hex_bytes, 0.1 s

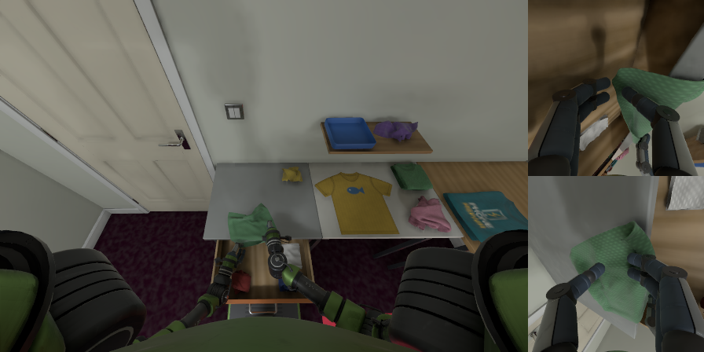R 23 888 283, -13 84 53, 1 53 -85, 31, tips 0 -24 146, 12 24 147, -12 23 147. L -118 978 219, 33 65 68, -1 -72 69, 16, tips 0 17 145, 12 -16 147, -12 -16 147. Base. Head 0 55. Camera 1716, 0 82 57, 100 0 0

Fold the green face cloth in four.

800800800800800800B81800800800800800800800800800800819808800800800F258007F380080080D80080080D800800800800800800
